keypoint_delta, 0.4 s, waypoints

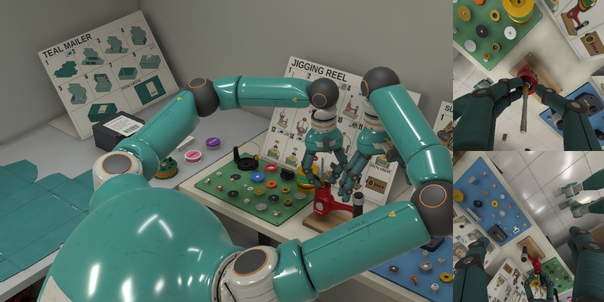R 246 899 1307, 0 100 1, -97 0 -24, 126, tips 0 -75 146, 12 74 147, -12 74 147. L 161 1032 1543, 0 100 0, 100 0 3, 19, tips 0 19 145, 12 -18 146, -12 -18 147. Base. Camera 1153, -4 52 85, 100 8 0

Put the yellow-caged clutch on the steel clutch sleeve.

R500500500 L500470500511500500491500499t500505500i500495500m500495500 B500500500
